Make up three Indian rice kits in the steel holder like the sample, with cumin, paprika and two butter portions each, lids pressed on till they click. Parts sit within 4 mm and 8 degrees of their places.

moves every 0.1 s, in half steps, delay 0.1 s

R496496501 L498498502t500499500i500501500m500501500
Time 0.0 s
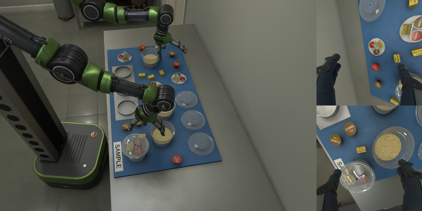C551 R491709386500600500600500493126t500425646i512574647m488574647e427623395 L523697502548588497412548506126t500575645i512426647m488426647e425635510

R504494499503496495500 L495498507502506500500t500491500i500509500m500509500
R517488495507488487500 L493498517508516502500t500488500i500512500m500512500
R536482495511474474500 L487500534516532503500t500489500i500511500m500511500
R552478494516460460500 L482502551523552507500t500489500i500511500m500511500
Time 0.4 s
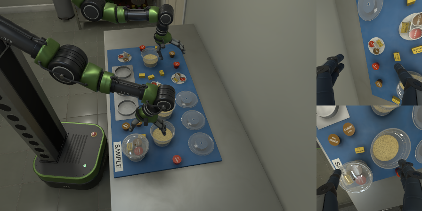C551 R493708386504600502600496496126t500425646i512574647m488574647e427623395 L523697504547588496413547512113t500566646i512436647m488436647e425635510

R557476501520446453500 L478504567529566508500t500489500i500511500m500511500
R551476508520434451500 L475506576531576508500t500489500i500511500m500511500
R540478516516428452500 L474508580531578508500t500489500i500511500m500511500
R527480520511424455500 L473508582531580508500t500489500i500511500m500511500
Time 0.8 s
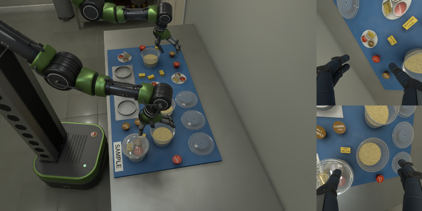C551 R503705387525595517593471524126t500425646i512574647m488574647e421630394 L520698514542591493422540548087t500553646i512448647m488448647e423636512

R514484523506424458500 L474510580529582508500t500489500i500511500m500511500
R504486523504422462500 L473510582527584505500t500489500i500511500m500511500
R491490523498422467500 L474512580525584505500t500489500i500512500m500512500
R483492523494420468500 L473514582525584505500t500499500i500501500m500501500
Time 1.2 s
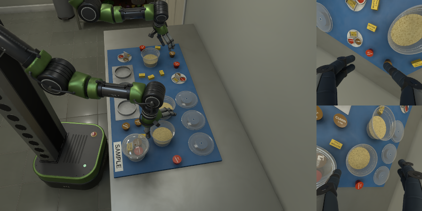C551 R506702391535587534566451557126t500425646i512574647m488574647e413637395 L516700527535593490452527583062t500540646i512461647m488461647e419640515

R475496522489420471500 L474518580524584505500t500495499i500504499m500504499
R469498520485420473500 L474520580522584502500t500495500i500504500m500504500
R466502516483420474500 L475526576520580502500t500496499i500504499m500504499
R461504513478420475500 L478530569516572501500t500493498i500506499m500506499
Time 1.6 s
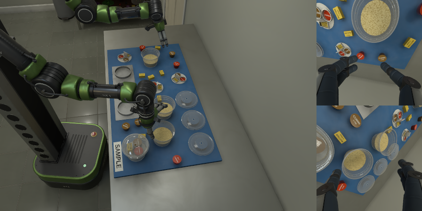C551 R503702394531584545526448581126t500425646i512574647m488574647e405644396 L512703540527595487495515599050t500534646i512467647m488467647e412644519

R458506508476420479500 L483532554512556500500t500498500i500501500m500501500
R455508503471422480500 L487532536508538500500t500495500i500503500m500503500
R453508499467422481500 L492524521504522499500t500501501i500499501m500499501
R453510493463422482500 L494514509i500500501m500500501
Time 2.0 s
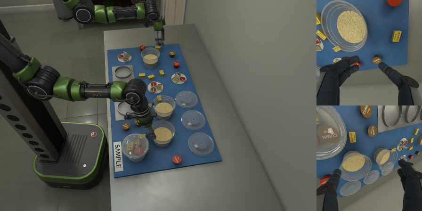C551 R496703396521587544482459589126t500425646i512574647m488574647e396649398 L509709549522597486525508596042t500529645i512470646m488470646e408647523

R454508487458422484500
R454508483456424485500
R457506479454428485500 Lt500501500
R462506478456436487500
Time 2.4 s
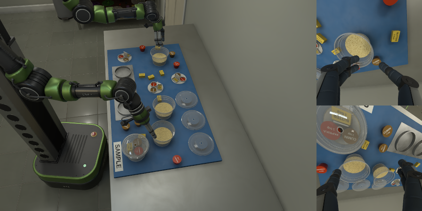C551 R489705393513594531442482579126t500425646i512574647m488574647e386653400 L509710549522596485528508596045t500531645i512469647m488469647e407647523

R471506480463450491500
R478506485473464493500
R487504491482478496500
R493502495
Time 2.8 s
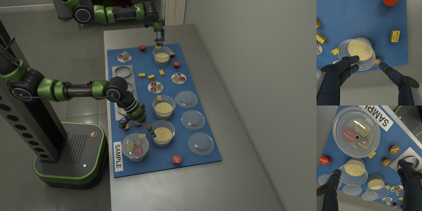C551 R484706390512598514421500562126t500425646i512574647m488574647e378656401 L509710550522596486528508596045t500531645i512469647m488469647e407647523

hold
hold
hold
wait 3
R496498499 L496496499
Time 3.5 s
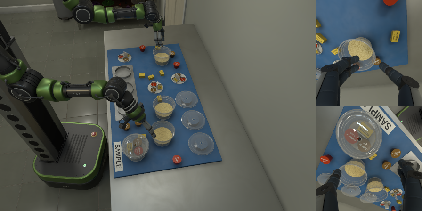C551 R484706390512599512419502559126t500425646i512574647m488574647e377656402 L509710550522596486528508596045t500532645i512469647m488469647e407647523

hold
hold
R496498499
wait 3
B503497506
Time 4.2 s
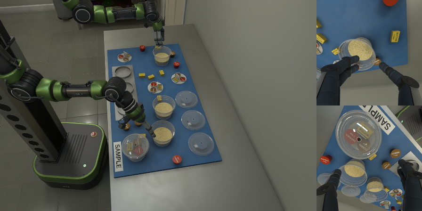C551 R484706390512599512420502559126t500425646i512574647m488574647e377657402 L509710549522596486528508596045t500532645i512469647m488469647e407647523

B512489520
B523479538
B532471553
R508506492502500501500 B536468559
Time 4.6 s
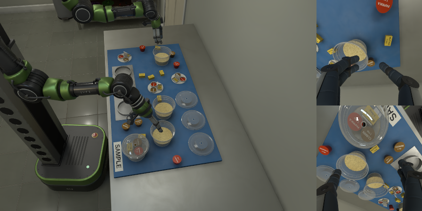C551 R494705396511599513415503553126t500425646i512574647m488574647e384656399 L506710557523596487520508598045t500532645i512469647m488469647e408647523

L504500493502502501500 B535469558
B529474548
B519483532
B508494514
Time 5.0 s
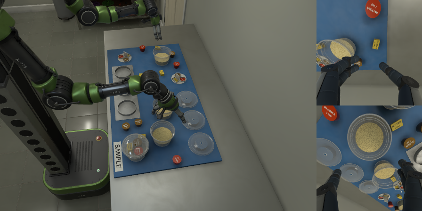C551 R518707406508598515408501539126t500425646i512574647m488574647e408656394 L505710567524597492506507600045t500532645i512469647m488469647e410647520

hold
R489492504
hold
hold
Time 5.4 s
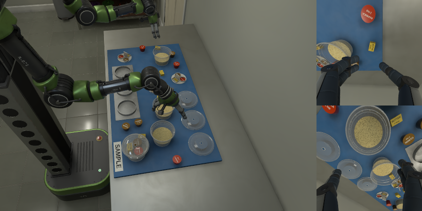C551 R516705410509599515407503538126t500425646i512574647m488574647e410657394 L502710571525596491504508600045t500532645i512469647m488469647e410648520

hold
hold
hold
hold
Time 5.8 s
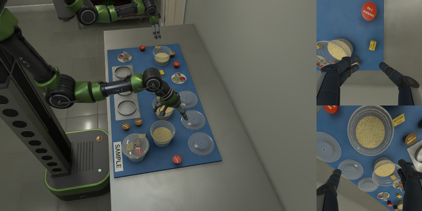C551 R518706409508599515408502538126t500425646i512574647m488574647e411656394 L504710570524597492505507600045t500532645i512469647m488469647e411647520

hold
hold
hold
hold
